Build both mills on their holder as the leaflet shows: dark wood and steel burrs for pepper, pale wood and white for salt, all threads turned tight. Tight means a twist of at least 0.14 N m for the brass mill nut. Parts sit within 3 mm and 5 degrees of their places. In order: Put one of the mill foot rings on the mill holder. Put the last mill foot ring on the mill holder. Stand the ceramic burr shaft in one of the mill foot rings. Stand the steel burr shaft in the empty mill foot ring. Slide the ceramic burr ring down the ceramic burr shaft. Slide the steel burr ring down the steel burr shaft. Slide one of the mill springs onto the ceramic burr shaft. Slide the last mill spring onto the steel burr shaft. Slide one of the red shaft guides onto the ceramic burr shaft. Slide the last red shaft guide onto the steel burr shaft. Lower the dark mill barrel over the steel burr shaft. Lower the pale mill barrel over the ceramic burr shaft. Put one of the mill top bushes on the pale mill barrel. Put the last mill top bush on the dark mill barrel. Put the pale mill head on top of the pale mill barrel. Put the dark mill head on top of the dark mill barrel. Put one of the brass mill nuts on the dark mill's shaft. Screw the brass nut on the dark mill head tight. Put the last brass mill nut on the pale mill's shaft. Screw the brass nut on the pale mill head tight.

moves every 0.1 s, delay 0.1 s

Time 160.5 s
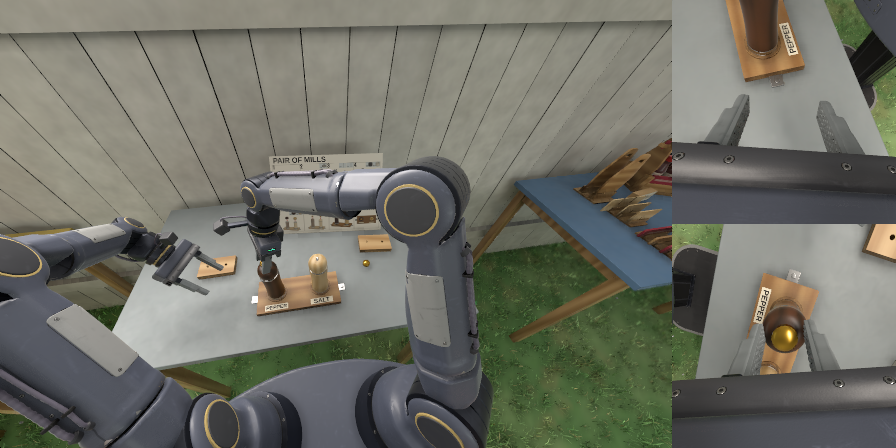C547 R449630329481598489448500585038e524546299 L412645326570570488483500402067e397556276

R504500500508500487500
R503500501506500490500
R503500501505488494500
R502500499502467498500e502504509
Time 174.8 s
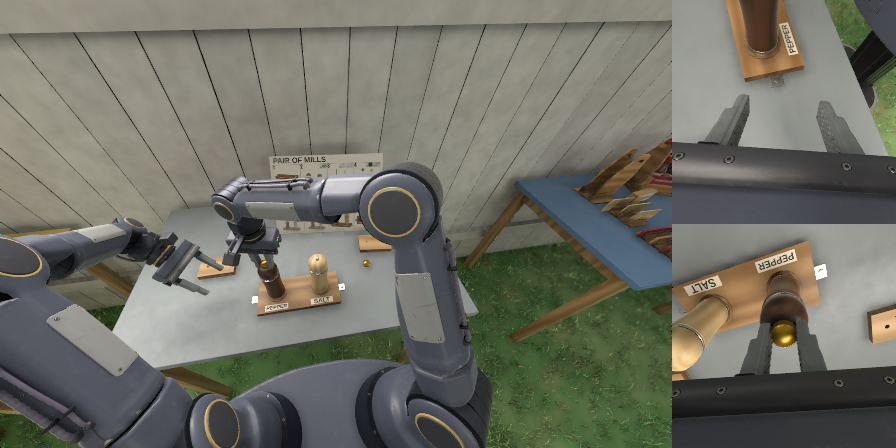C547 R450631329500600500401500516023e519549301 L412645326570570488483500402067e397556276

R501499499500556501500
R501499499500555500500
R501499499500555500500
R501499499500554500500e493498490
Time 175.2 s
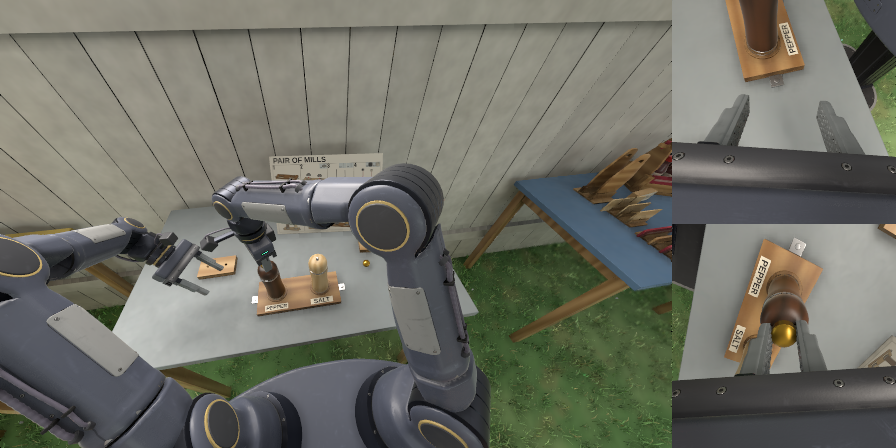C547 R450631329500600500446500584023e516547295 L412645326570570488483500402067e397556276

R501499499500555500500
R501499500500552500511
R501499499501532500500
R502499499501512500500
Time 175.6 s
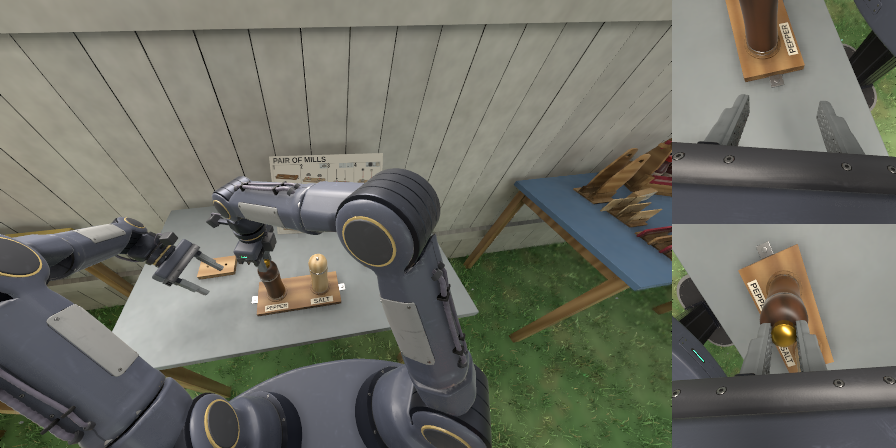C547 R450631330500600500519500598023e512546290 L412645326570570488483500402067e397556276

hold
hold
hold
R501500499500496500500
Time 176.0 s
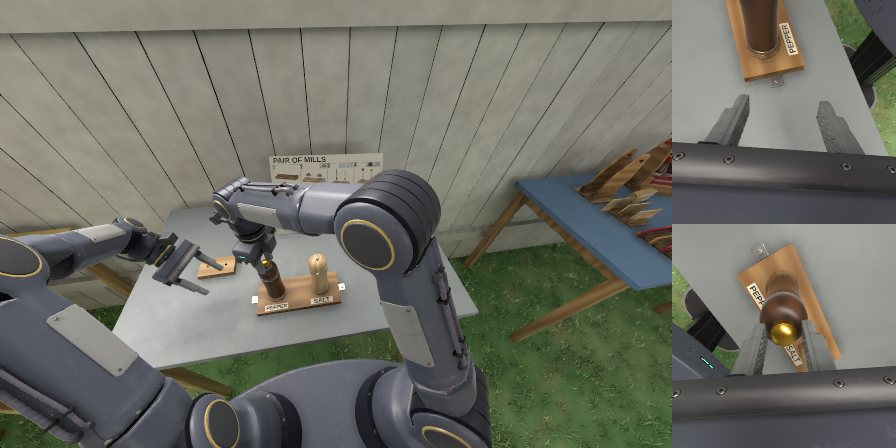C547 R450631330500600500523500597034e512545289 L412645326570570488483500402067e397556276

R501500499500477500500
R501499499500456500500
R501499499500446500500
R501499499500445500500
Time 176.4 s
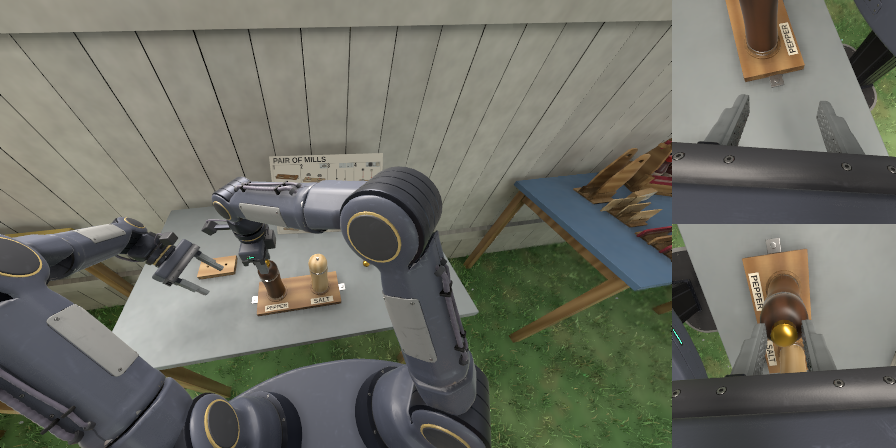C547 R450631330500600500478500598034e513546291 L412645326570570488483500402067e397556276

R501499499500446500500
R501499499500446500500
R501499499500444500500e509507517
R502500499500445500500
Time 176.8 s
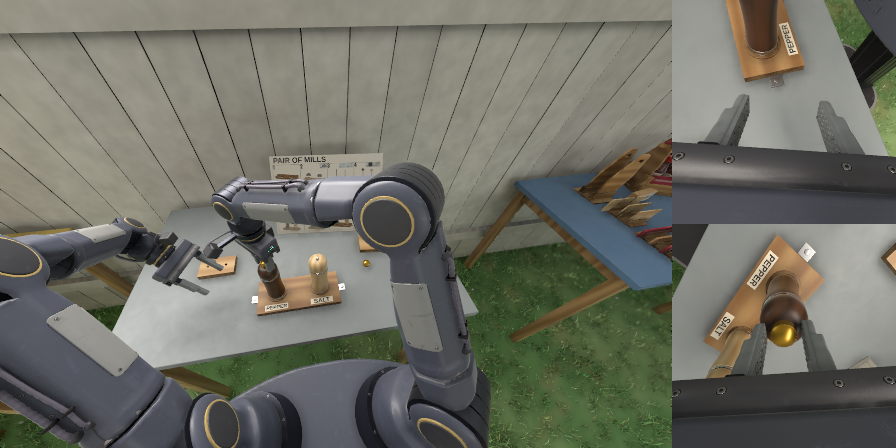C547 R450631330500600501413500550034e517547296 L412645326570570488483500402067e397556276

R502500500499445500500
R501499499499444500500
R501499499500444500500
R501500499500444500500
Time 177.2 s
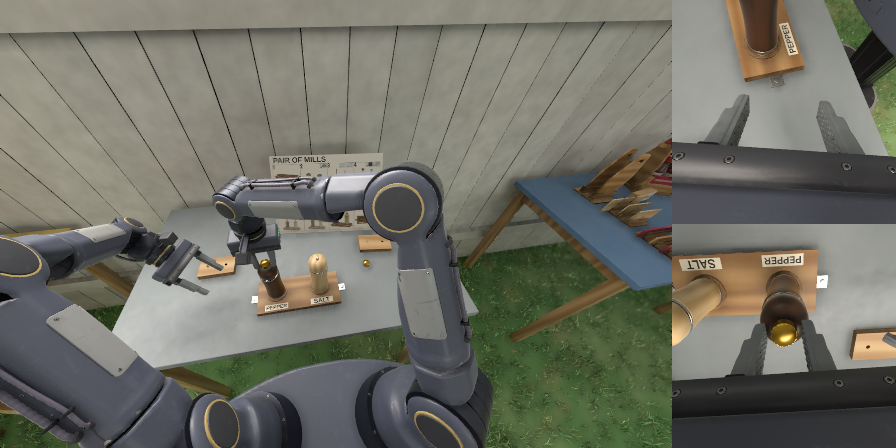C547 R450630330500600500405500470034e521550303 L412645326570570488483500402067e397556276

R501500499500444500500
R501499499500444500500
R501499499500445500500
R501500499500446500500e506511515
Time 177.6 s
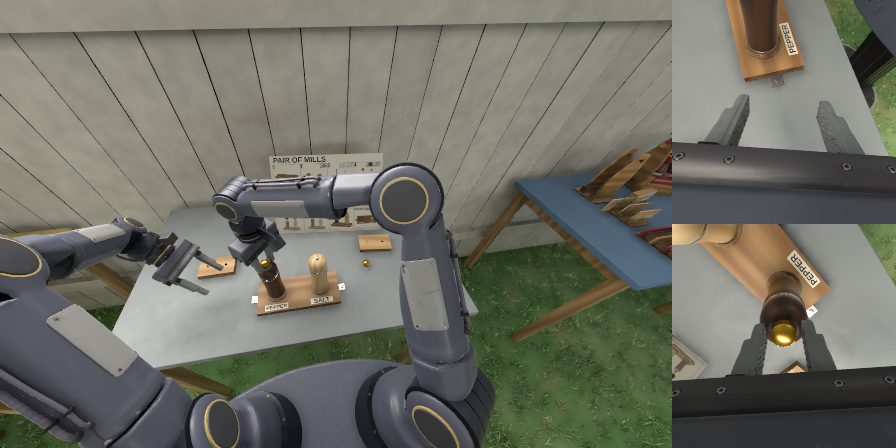C547 R450630330500600500460500409034e523553308 L412645326570570488483500402067e397556276

R501500499500445500500
R501499499500445501500
R501499499500445501500
R502500499500444500500
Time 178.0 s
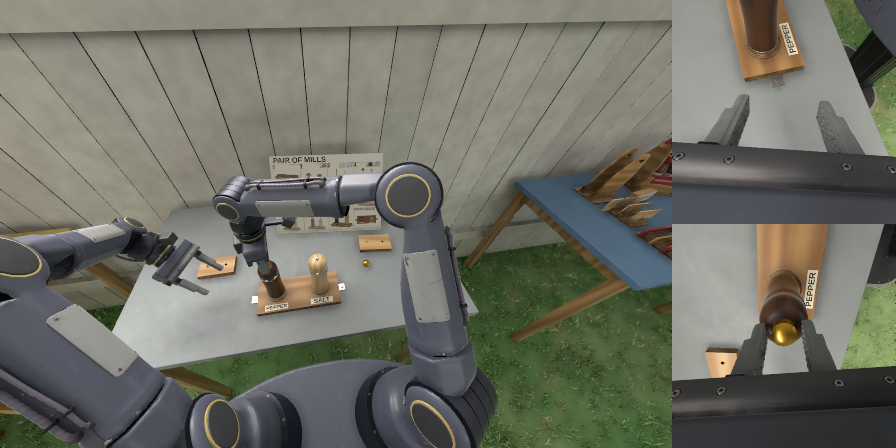C547 R450631329500600500540500409034e526557314 L412645326570570488483500402067e397556276

R501500499501445500500
R501499499501445500500e503513513
R501499499500445500500
R502500500500446500500
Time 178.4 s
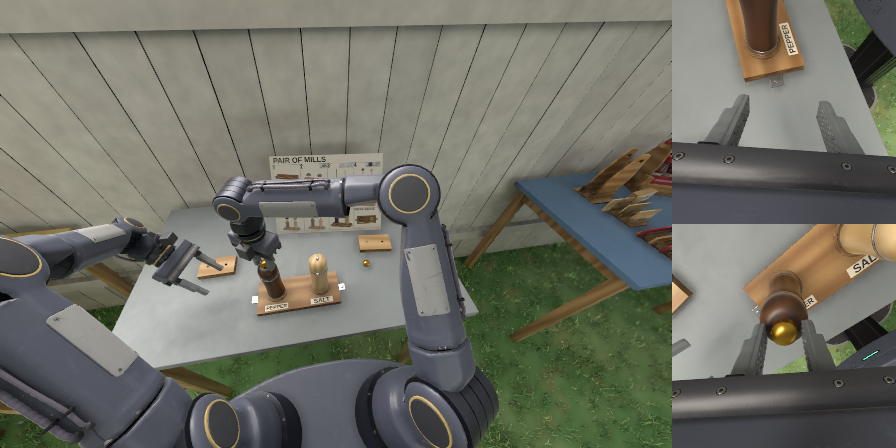C547 R450631329500600500595500470034e527562319 L412645326570570488483500402067e397556276

R501500499500445500500
R501499499500444500500
R501499499500444500500
R502500499500446500500e501515510
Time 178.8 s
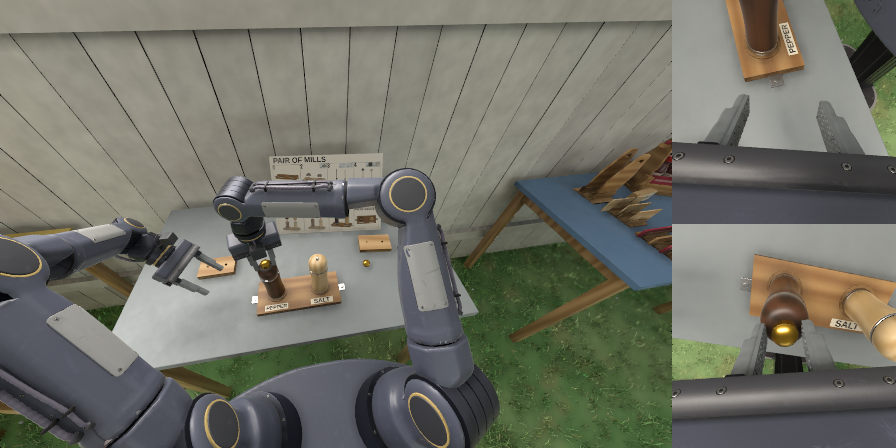C547 R450631330500600500586500550034e528567323 L412645326570570488483500402067e397556276

R501500499500446500500
R501499500500448500500
R501499499500468501500
R501500499500488501500
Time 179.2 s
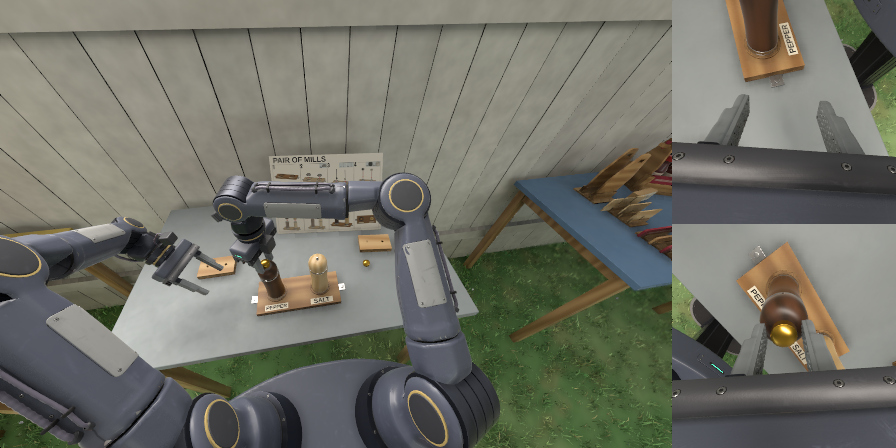C547 R450630330500600500528500596034e528572326 L412645326570570488483500402067e397556276

R501499499
R501499499500500500466
hold
hold
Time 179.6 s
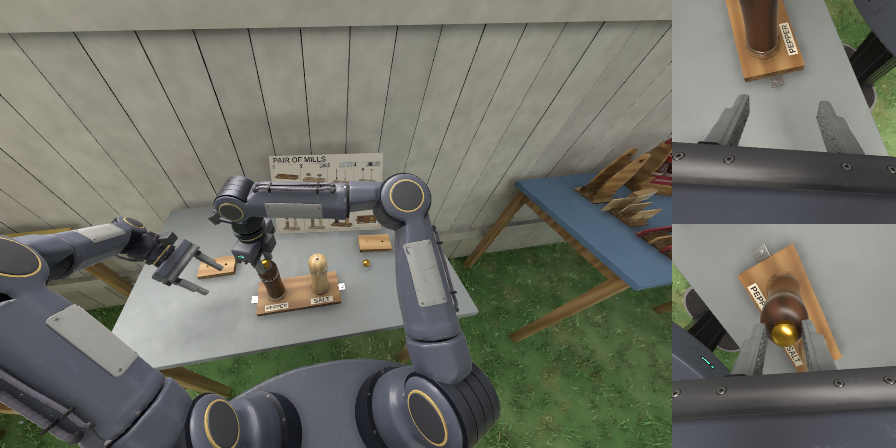C547 R450630329500600500523500597034e528573327 L412645326570570488483500402067e397556276

hold
hold
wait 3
R501499499500524500500
R501500499500547500500e499492495
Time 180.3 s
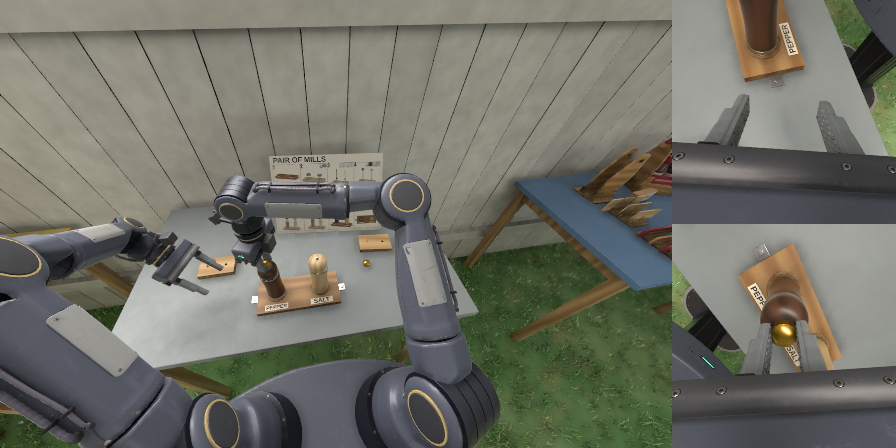C547 R450630329500600500527500596023e528573327 L412645326570570488483500402067e397556276

R502500499500555500500
R502500499500555500500
R501500499500556500500
R501500499500555500500e497491493
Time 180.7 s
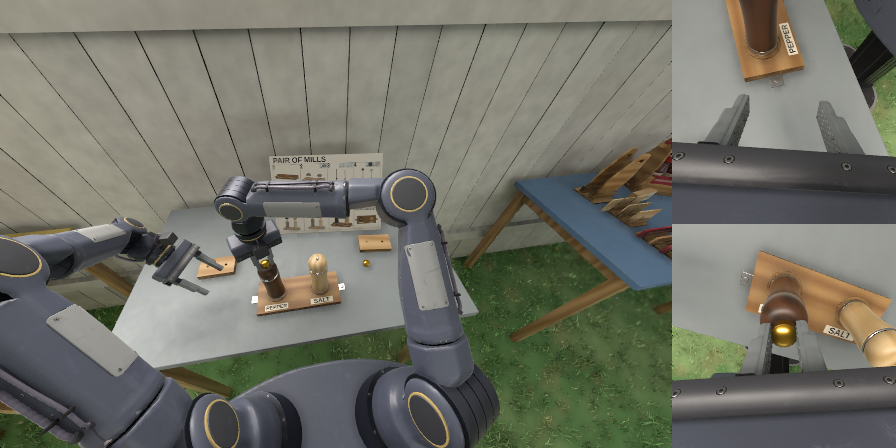C547 R450631330499600500589500545023e528568324 L412645326570570488483500402067e397556276

R501500499500555500500
R501500499500555500500
R501500499500555500500
R501500499499555500500
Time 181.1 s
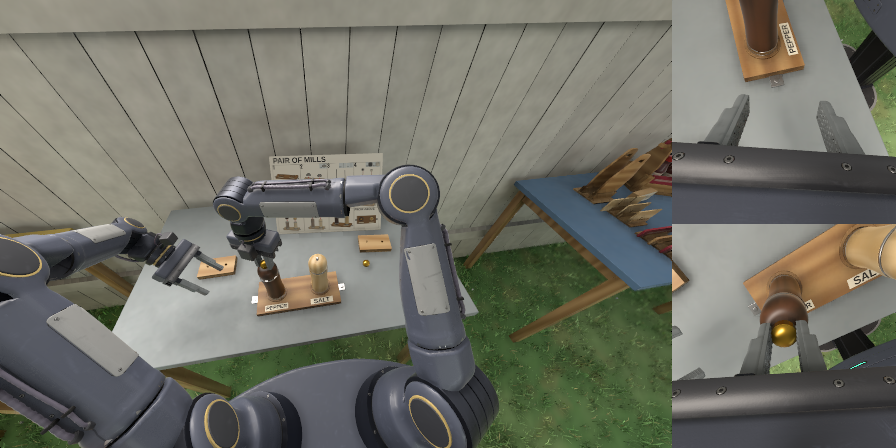C547 R450631330500600501593500463023e527563319 L412645326570570488483500402067e397556276

R501500499499554500500
R501500499500556500500e497492491
R502500499500555500500
R502500499500556500500
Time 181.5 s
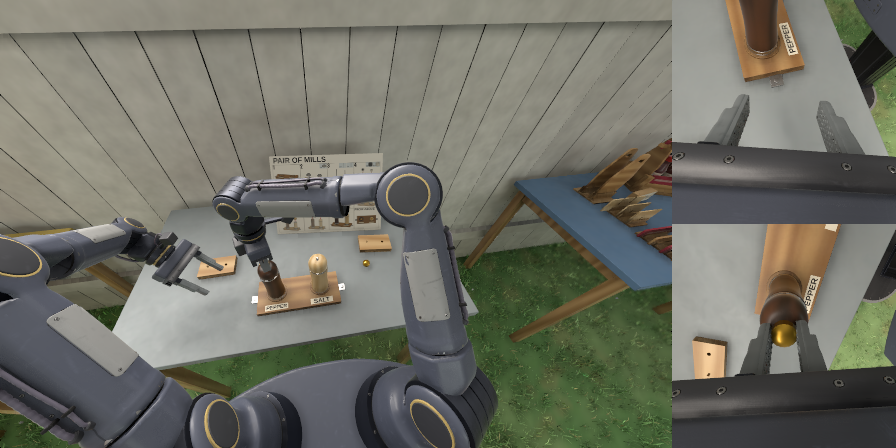C547 R450631330500600500535500406023e526558315 L412645326570570488483500402067e397556276

R501500499500555500500
R501500499500555500500
R501500499500556500500
R501500499500554500500
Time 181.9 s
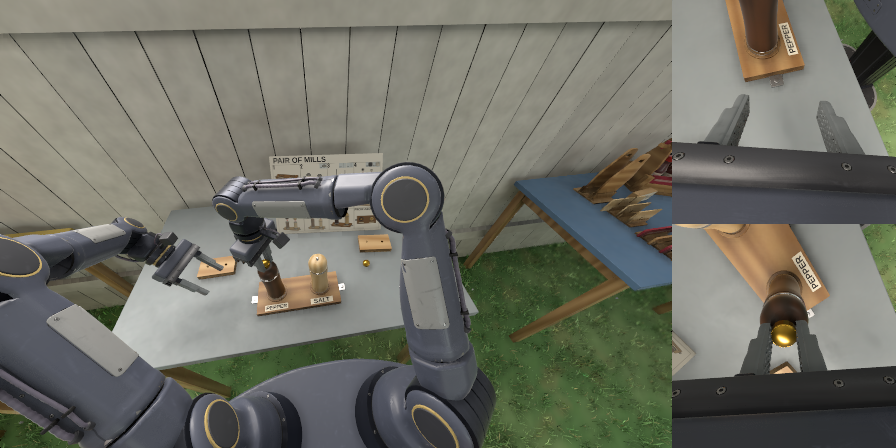C547 R450631330500600500454500411023e524554309 L412645326570570488483500402067e397556276

R501500499500554500500e495495491
R501500499500555501500
R501500499500555501500
R501500499500555500500
